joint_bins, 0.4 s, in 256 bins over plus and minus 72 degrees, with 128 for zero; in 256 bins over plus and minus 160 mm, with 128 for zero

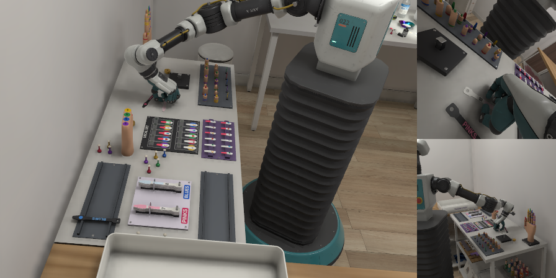R joints -2 64 76 94 -103 -130, 244 -543 -3, 0 0 -100, -46 89 0, 4, tips 17 33 106, 18 61 108, 7 43 74, -10 40 66, -22 39 60. Torso joints 312. Base. Camera 1321 119 854, -72 -31 -63, -47 87 11

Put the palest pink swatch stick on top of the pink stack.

129 127 127 127 127 127 1 128 131 128 128 125 128 128 128 128 128 128 128 128 128 128 128 128 128 128
